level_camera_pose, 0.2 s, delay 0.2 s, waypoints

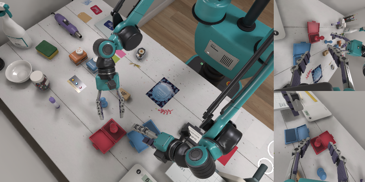R -79 794 278, 8 71 -70, -99 0 -11, 65. L 36 763 190, -58 67 46, -53 -74 41, 70. Camera 916, 2 90 43, 100 -3 0
R480699320508571430401500489065 L509691297442567546447426541070

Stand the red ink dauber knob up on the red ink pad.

R480683326508571430401500489064 L509691297441567545447426541070
